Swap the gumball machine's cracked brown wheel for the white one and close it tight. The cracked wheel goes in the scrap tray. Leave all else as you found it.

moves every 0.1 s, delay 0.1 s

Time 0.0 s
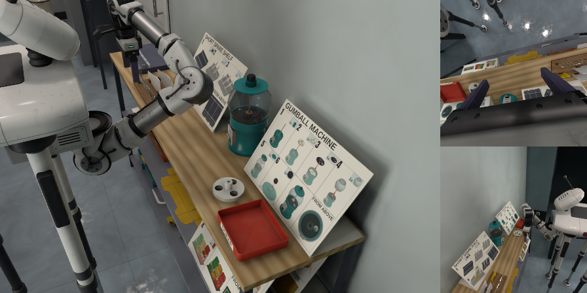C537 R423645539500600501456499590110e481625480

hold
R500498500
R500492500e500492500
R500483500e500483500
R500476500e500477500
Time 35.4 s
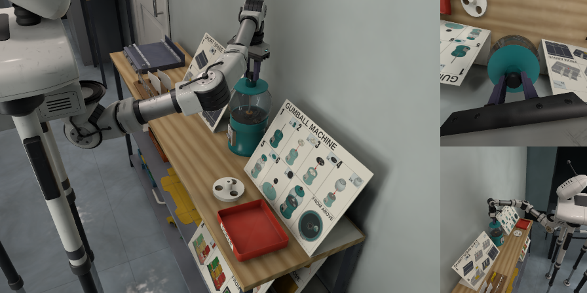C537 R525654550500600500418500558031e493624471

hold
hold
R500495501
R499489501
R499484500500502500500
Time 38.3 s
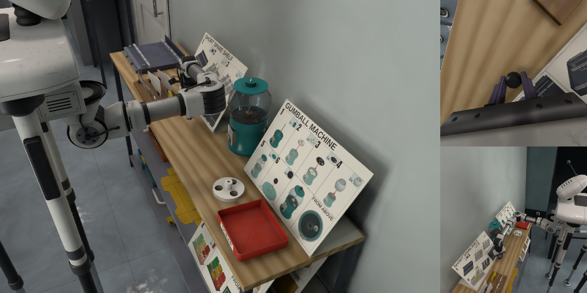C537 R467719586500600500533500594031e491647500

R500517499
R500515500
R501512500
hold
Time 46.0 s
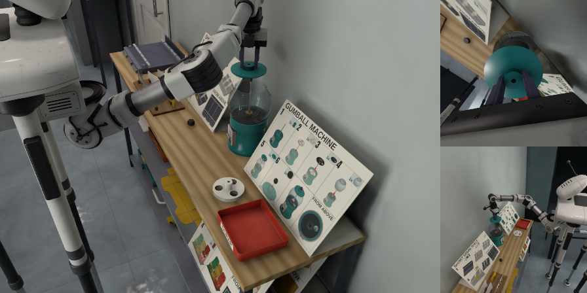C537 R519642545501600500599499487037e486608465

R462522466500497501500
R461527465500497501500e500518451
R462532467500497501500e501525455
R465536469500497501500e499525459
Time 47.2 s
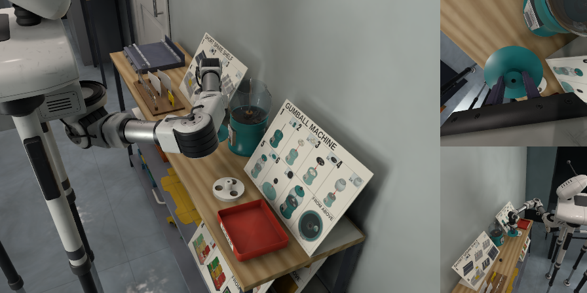C537 R490698519500600500600500501037e486633429

R500557500500496500500
R500554499500497500500
R499544499500498500500
R499532500
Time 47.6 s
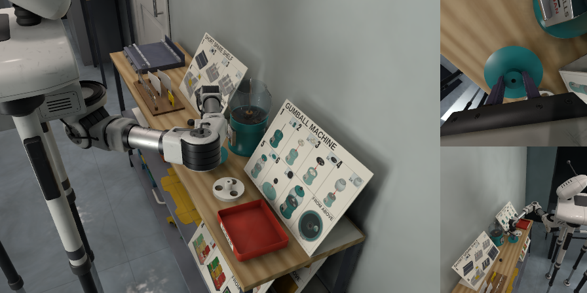C537 R490717519499600500600501504037e488644430

R499521500
R500514500
R500507500
R500504500500499500500
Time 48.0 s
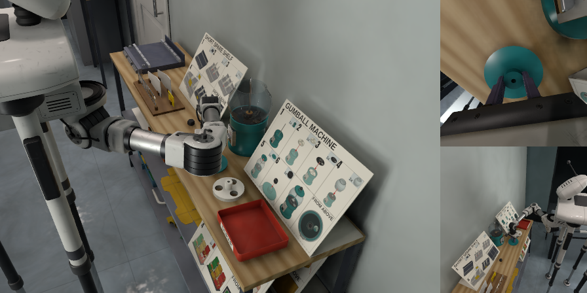C537 R490723519500600500600500504037e488646431

hold
hold
R500504499500500500523
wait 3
R500504500
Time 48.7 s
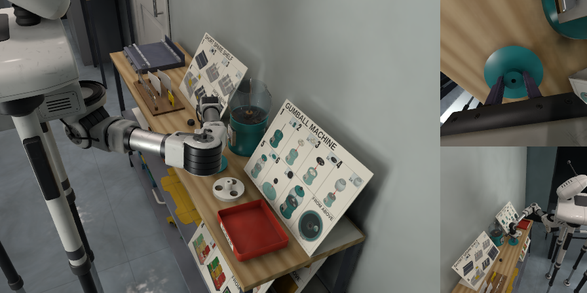C537 R490724519500600500600500504054e488647431

hold
hold
hold
R500494500
R500485500
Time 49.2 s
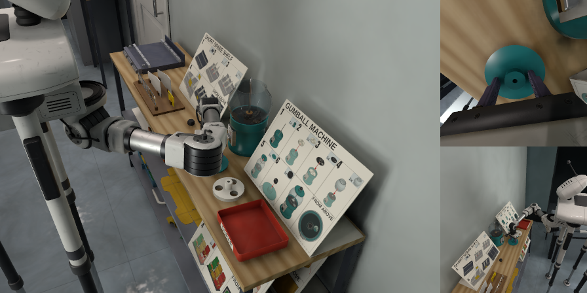C537 R490722519500600500600500504060e488647431

R501471500e498490497
R501460500500502500514e497483497
R501451500500503500500
R500447501500503500500
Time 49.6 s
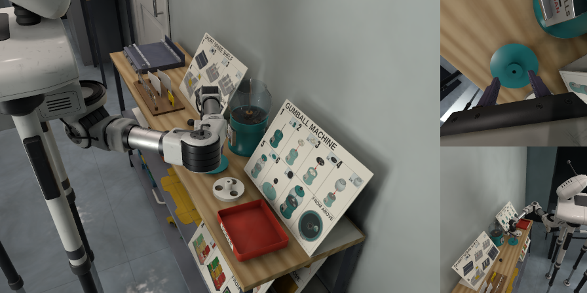C537 R490708519500600500600500502060e487640430

R501444501500503500500
R502444502500503501500
R506445505500504501500
R510447509500504500500
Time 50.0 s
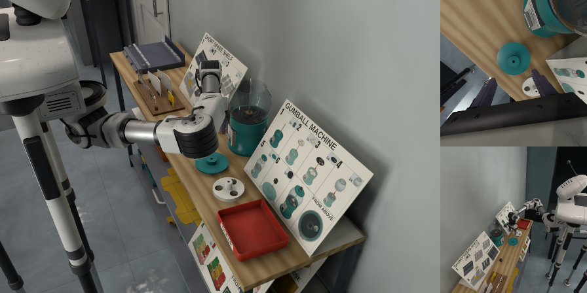C537 R491685520500600500600500498074e485628430

R516451514500503500500
R522454519500503500500
R528459524500503500500
R531464528500504500500
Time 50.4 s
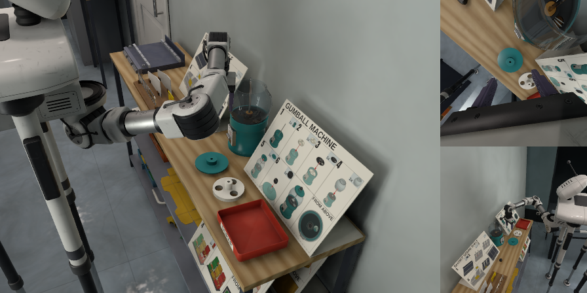C537 R499666527500600500600500493074e486619439

R534469530500503500500
R536472532500503499500
R537474532500503499500
R536475532500503499500
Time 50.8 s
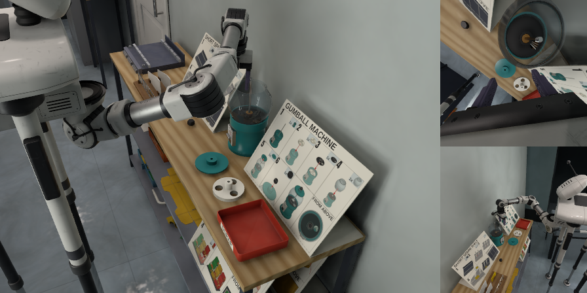C537 R513654540499600500599501489074e488615456

R532479528500503499500
R526484523500503499500
R518496515
R510507508500501499500
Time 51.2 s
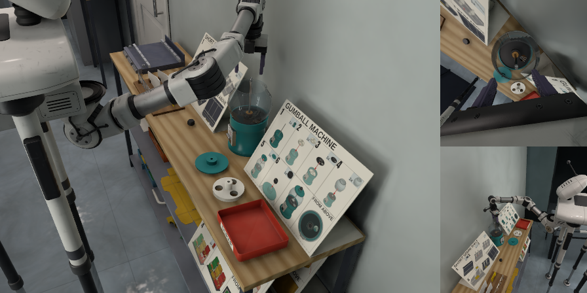C537 R524647550499600500599501485074e489613470

R505513503
R502512501
R500507500
hold
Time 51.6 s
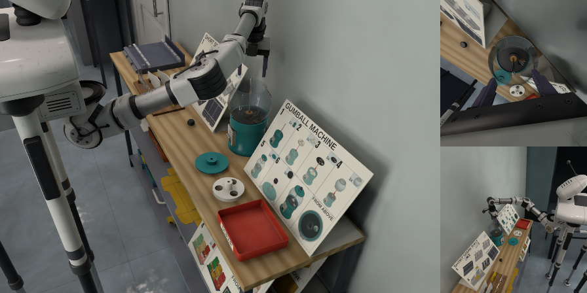C537 R525651550500600500599500485074e489615471

hold
R500500500
R500502500
R500507500
R500514500
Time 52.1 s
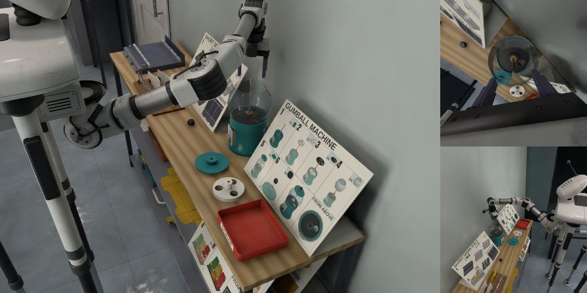C537 R525652550500600500599500485074e490616470

R500523500
R500529500
R500527500
R500520501500500500517
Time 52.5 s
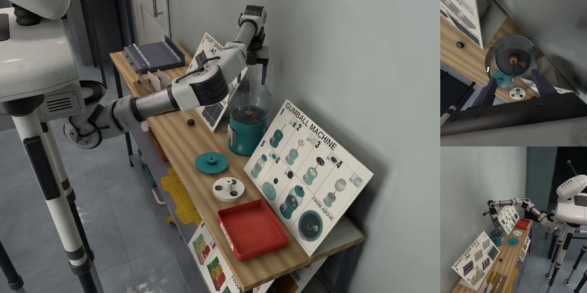C537 R525663550500600500599500485074e491620468

R500510500
hold
hold
hold
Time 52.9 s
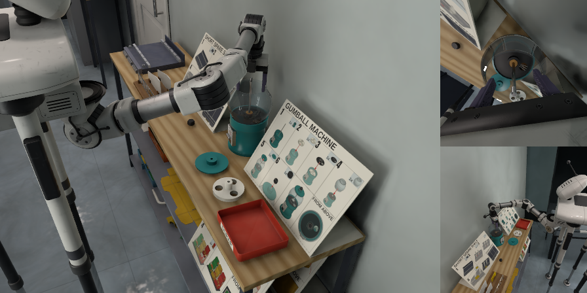C537 R525665551500600500599500485089e492621468

hold
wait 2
R500493500
R500484500500500500505
R500472501500501500500
